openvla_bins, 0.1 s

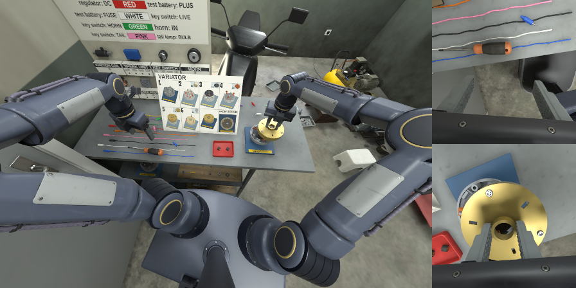R 261 -84 671, 0 52 85, 94 29 -18, 33. L -298 -40 579, 0 52 85, 95 27 -16, 80. Base. Head 17 59. Camera 676, 0 -52 -85

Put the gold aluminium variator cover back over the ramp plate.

123 127 131 128 128 128 62 128 128 128 128 128 128 186 128 128 128 128 128
